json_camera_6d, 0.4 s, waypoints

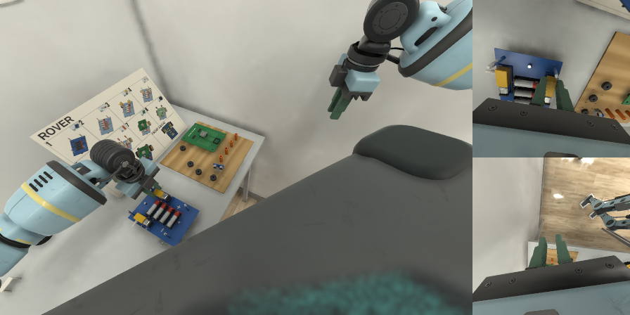R 260 -123 468, 0 59 81, -10 80 -59, 19. L -277 112 600, 9 55 83, 46 -77 45, 19. Base. Camera 1372, 0 -59 -81
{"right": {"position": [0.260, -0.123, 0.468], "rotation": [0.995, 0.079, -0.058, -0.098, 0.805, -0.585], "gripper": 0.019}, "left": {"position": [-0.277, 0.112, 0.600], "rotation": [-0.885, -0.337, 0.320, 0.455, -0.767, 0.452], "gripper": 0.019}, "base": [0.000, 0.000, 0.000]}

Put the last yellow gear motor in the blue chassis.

{"right": {"position": [0.260, -0.123, 0.468], "rotation": [0.995, 0.079, -0.058, -0.098, 0.805, -0.585], "gripper": 0.019}, "left": {"position": [-0.278, 0.115, 0.603], "rotation": [-0.885, -0.337, 0.320, 0.455, -0.768, 0.451], "gripper": 0.000}, "base": [0.000, 0.000, 0.000]}
